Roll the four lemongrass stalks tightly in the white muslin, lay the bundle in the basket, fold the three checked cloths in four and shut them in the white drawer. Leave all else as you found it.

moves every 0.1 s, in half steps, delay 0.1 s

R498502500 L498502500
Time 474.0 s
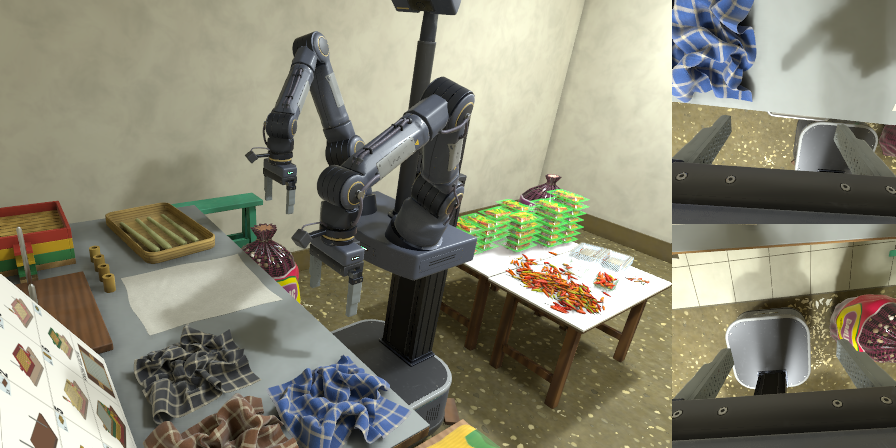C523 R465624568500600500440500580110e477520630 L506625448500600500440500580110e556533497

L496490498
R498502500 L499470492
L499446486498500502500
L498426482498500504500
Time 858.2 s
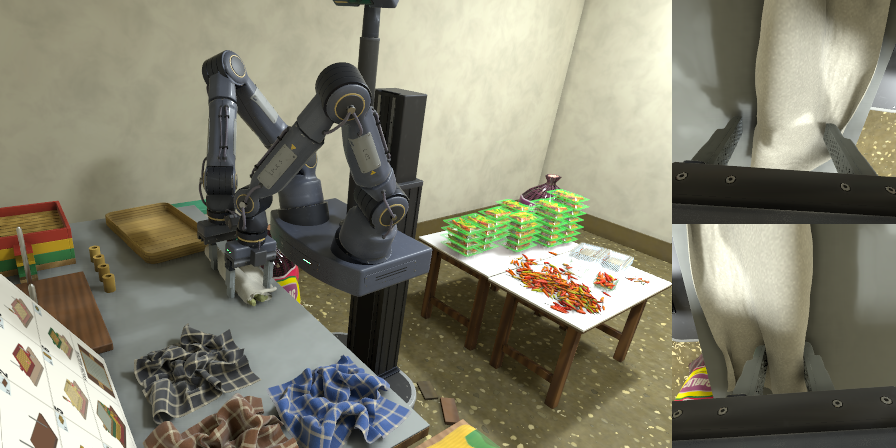C523 R435651521500600499422500437035e430533573 L457651493497600497578504563086e508530482

L511504507
L513504507
L515504509
L517504510
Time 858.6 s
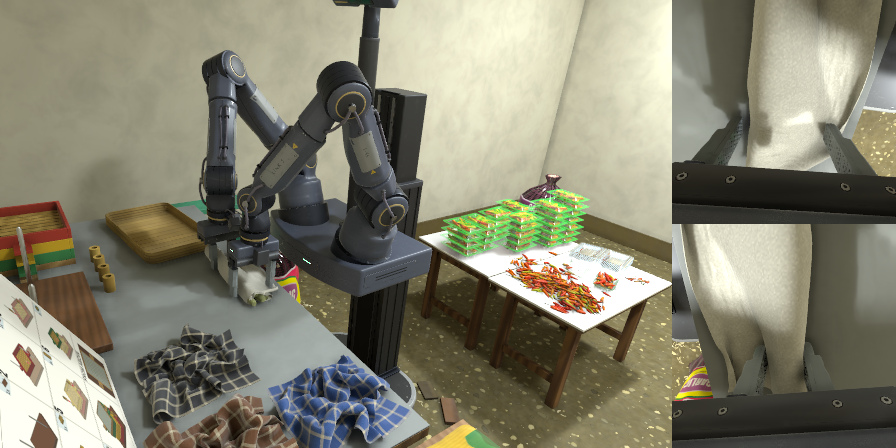C523 R435651521500600500422500437035e430533573 L459651494496600497577505563086e508529482

L515504507
L513506507
L513506507
L514506505
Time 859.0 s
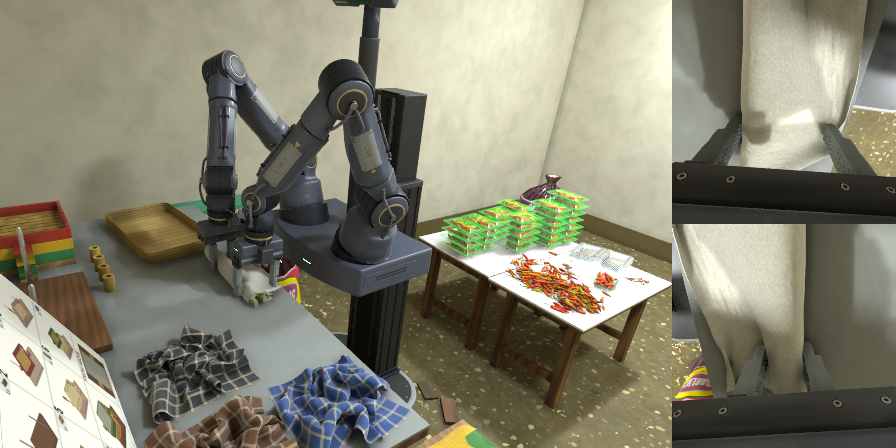C523 R435651521500600500422500437034e430533573 L461651496496600497578505563086e509528483

R504502498500500500497
hold
hold
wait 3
L506504501502500496497
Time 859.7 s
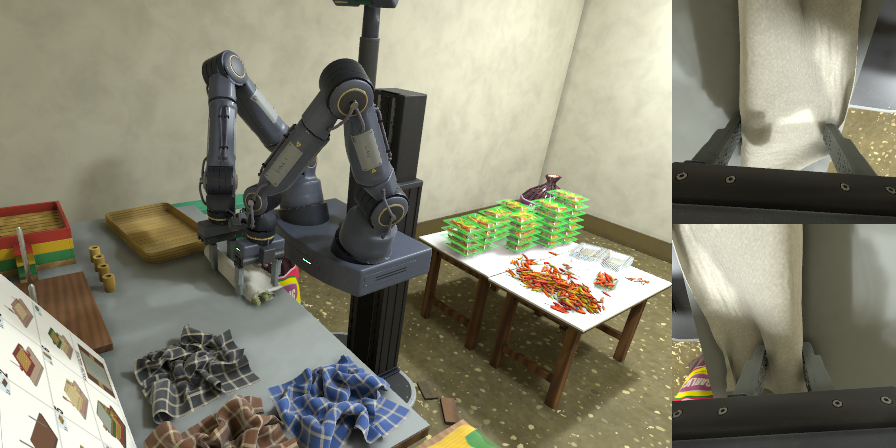C523 R435651521500600499423500437034e430533573 L461651496496600497577505563086e509528484

L506502501505500492500
L504502500505500494500
L502500500
R502502500502502500497 L500500496500500500497
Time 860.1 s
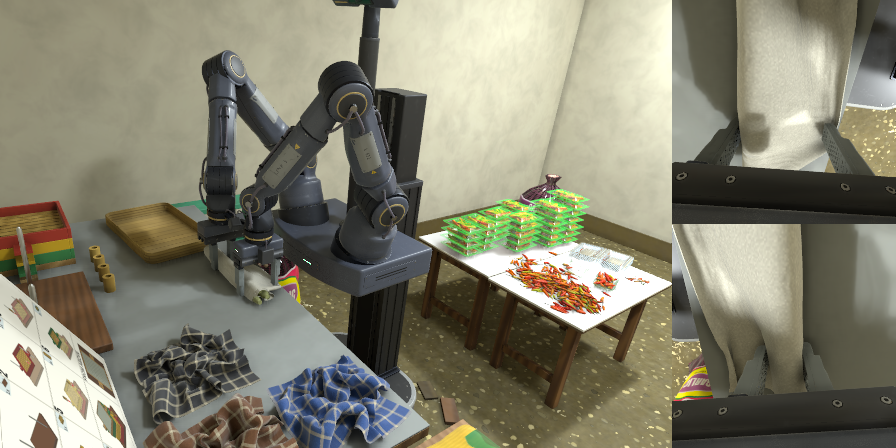C523 R435651521500600499423500437033e430533573 L462651497500600500578500563083e509529482

L496502496
R502502500500500502500 L496502496500500500497
R502502500500500502497 L496502496
R504502500500500500500 L498502496500500500497
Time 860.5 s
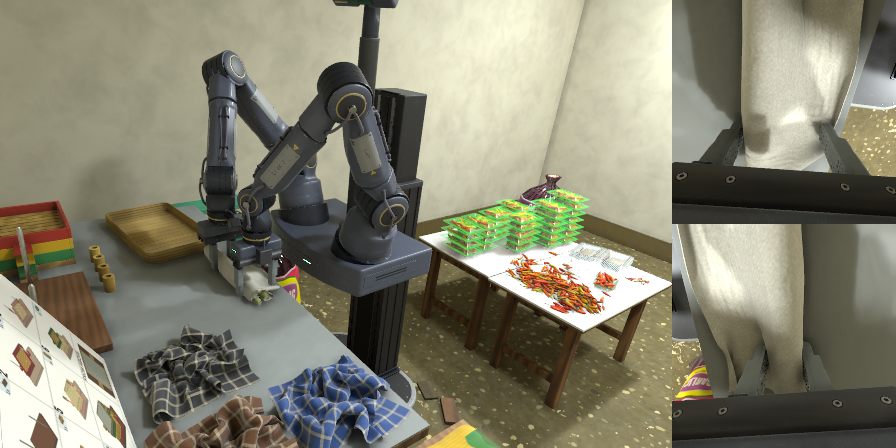C523 R435651521500600500422500437033e430533573 L461651496500600500578500563077e508529482

L496502496
L496500496500500500497
L496500496
L496502496500500502497
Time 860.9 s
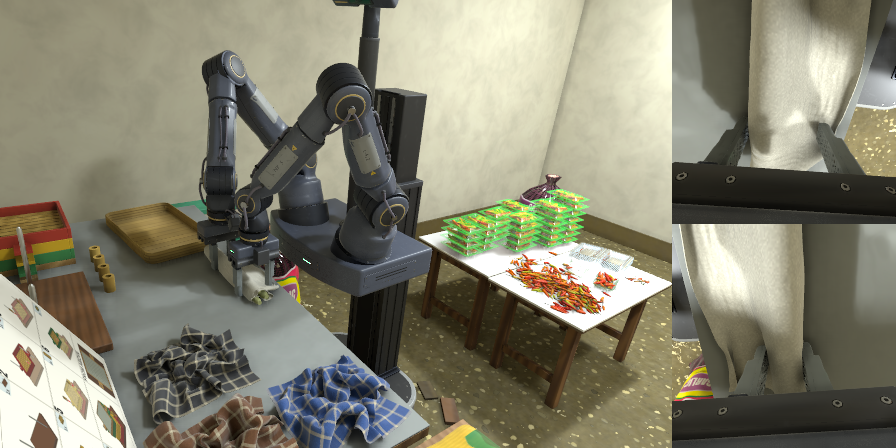C523 R435651521500600500422500437033e430533573 L460651495500600500578500563071e508530481

L496502496
L498502496500500500497
L498502496
L498502496500500500497
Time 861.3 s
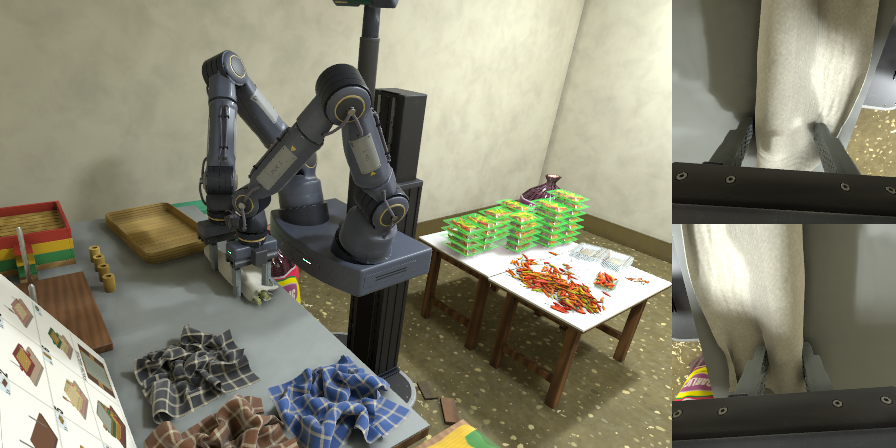C523 R435651521500600500422500437033e430533573 L458651494500600500578500563065e508530481

L498502496
L498502498500500500497
L498502498
L500500498500500500497
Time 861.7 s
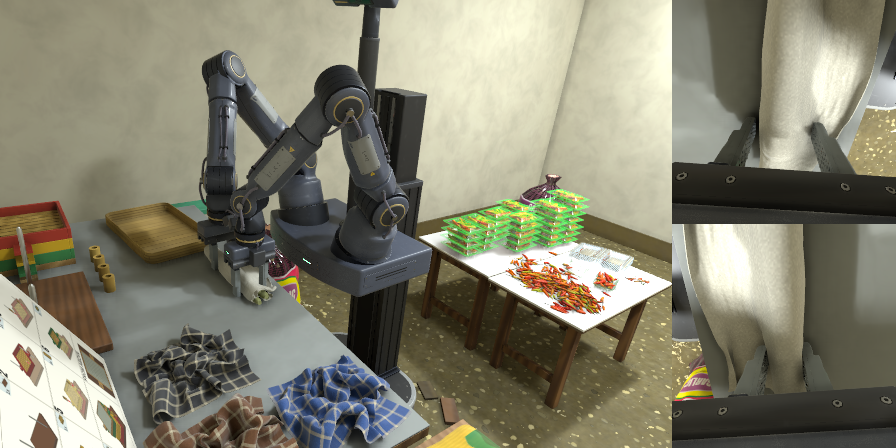C523 R435651521500600500422500437033e430533573 L457651493500600500578500563059e507531480

hold
L504502500500500502497
L504502500
L502502498500500500497
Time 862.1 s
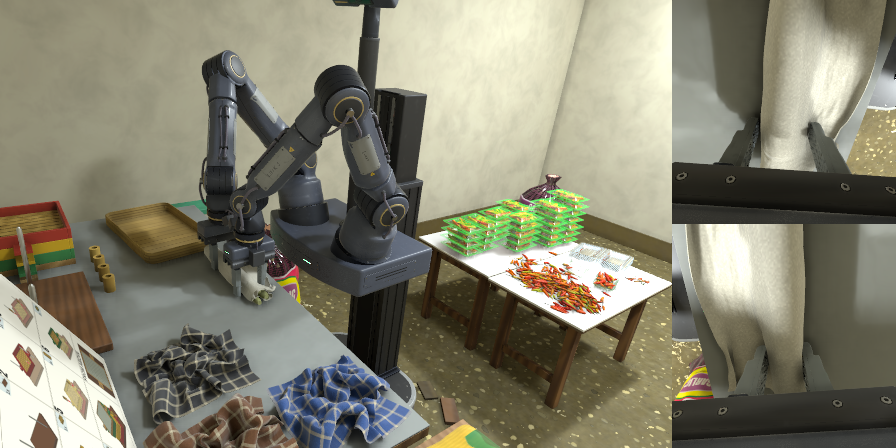C523 R435651521500600500422500437033e430533573 L457651493500600500578500563053e507531480

hold
L502502500500500500497
hold
R502502500500500500497 L504502500500500502497
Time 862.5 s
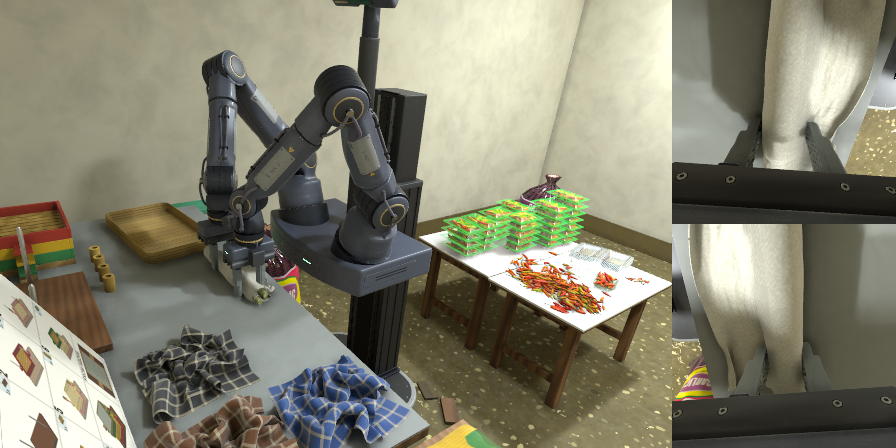C523 R435651521500600500422500437032e430533573 L457651493500600500578500563047e507531480

hold
L504500500500500500497
hold
L502502500500500500497
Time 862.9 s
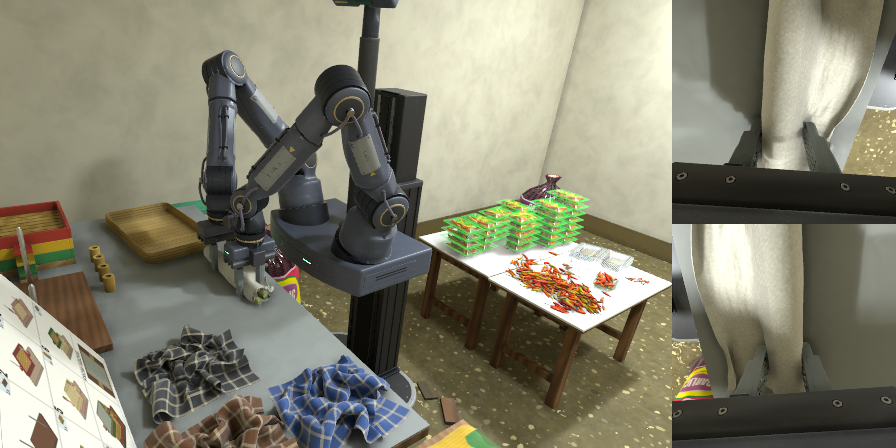C523 R435651521500600500422500437032e430533573 L457651493500600500578500563041e507531480

hold
L502502498500500500497
hold
R504502500500500500497 L502502500500500500497
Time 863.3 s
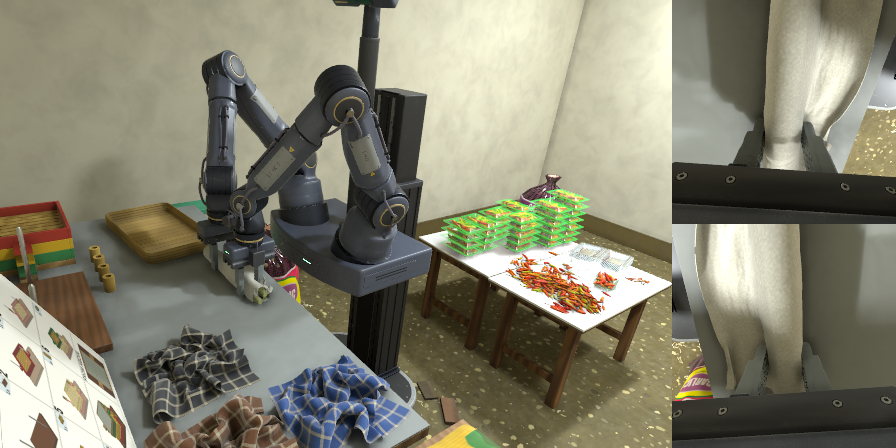C523 R435651521500600500422500437031e430533573 L457651493500600500577500563035e507531480

hold
L504502500500500500497
R502502498500500502497
L502502500500500502497
